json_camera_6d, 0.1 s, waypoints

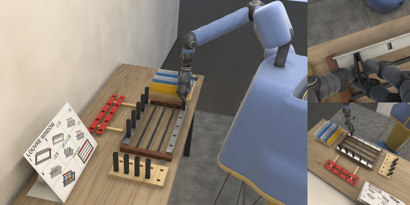R 187 -38 2010, -3 88 48, -59 37 -72, 0, tips 0 -13 174, 15 18 177, -15 1 175. Base. Camera 1213, 3 -83 -55
{"arm": {"position": [0.187, -0.038, 2.010], "rotation": [0.806, 0.307, -0.506, -0.591, 0.372, -0.716], "gripper": 0.000, "thumb": [0.000, -0.013, 0.174], "index": [0.015, 0.018, 0.177], "middle": [-0.015, 0.001, 0.175]}, "base": [0.000, 0.000, 0.000]}

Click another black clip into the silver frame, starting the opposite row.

{"arm": {"position": [0.188, -0.038, 2.009], "rotation": [0.806, 0.317, -0.500, -0.590, 0.372, -0.716], "gripper": 0.003, "thumb": [0.000, -0.015, 0.174], "index": [0.015, 0.020, 0.177], "middle": [-0.015, 0.004, 0.175]}, "base": [0.000, 0.000, 0.000]}
